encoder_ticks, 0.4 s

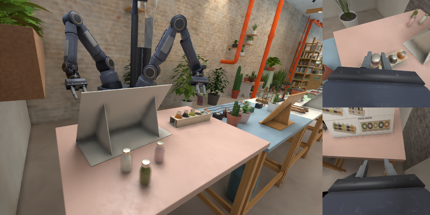R joints -2 32 -8 127 87 31 26, 424 -69 130, 32 69 -64, 91 -42 0, 46. L joints 103 7 -15 122 74 67 37, 83 567 192, 69 36 -63, 46 -89 0, 27. Torso joints 584. Base. Camera 1058 657 403, -89 -32 -33, -37 93 9
2027,2414,1957,3488,3033,2405,2349,46,3221,2127,1872,3432,2894,2808,2470,27,584,0,0,2048

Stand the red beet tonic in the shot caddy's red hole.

2027,2413,1957,3489,3032,2405,2350,46,3276,2208,1931,3438,2942,2787,2379,16,584,0,0,2048
